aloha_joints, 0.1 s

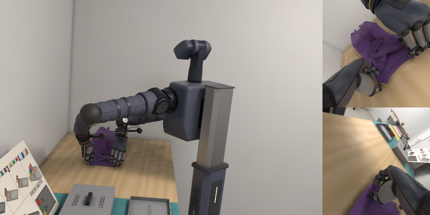R joints 63 -12 -93 73 95 -63 -75, 312 230 820, 10 12 -99, -86 51 -3, 27, tips 15 26 124, 21 68 126, 4 68 125, -13 68 122, -28 70 109. L joints 22 84 -53 110 100 -31 -42, 406 354 821, 0 1 -100, -64 77 0, 27, tips 15 -26 125, 21 -68 126, 4 -68 125, -12 -68 122, -27 -71 109. Torso joints 702. Base. Camera -1165 1350 1536, 71 -67 -21, -67 -74 9
[0.388, 1.471, -0.934, 1.914, 1.738, -0.543, -0.735, 0.28, 0.015, -0.026, 0.125, 0.021, -0.068, 0.126, 0.004, -0.068, 0.125, -0.012, -0.068, 0.122, -0.027, -0.071, 0.109, 1.098, -0.201, -1.632, 1.276, 1.656, -1.105, -1.307, 0.28, 0.015, 0.026, 0.124, 0.021, 0.068, 0.126, 0.004, 0.068, 0.125, -0.013, 0.068, 0.122, -0.028, 0.070, 0.109, 0.702, 0.000, 0.000, 0.000]

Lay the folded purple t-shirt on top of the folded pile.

[0.385, 1.465, -0.936, 1.908, 1.736, -0.540, -0.739, 0.28, 0.015, -0.026, 0.125, 0.021, -0.068, 0.126, 0.004, -0.068, 0.126, -0.012, -0.068, 0.122, -0.027, -0.071, 0.109, 1.093, -0.203, -1.633, 1.266, 1.655, -1.104, -1.316, 0.28, 0.015, 0.026, 0.124, 0.021, 0.068, 0.125, 0.004, 0.068, 0.125, -0.013, 0.069, 0.122, -0.028, 0.071, 0.109, 0.702, 0.000, 0.000, -0.001]
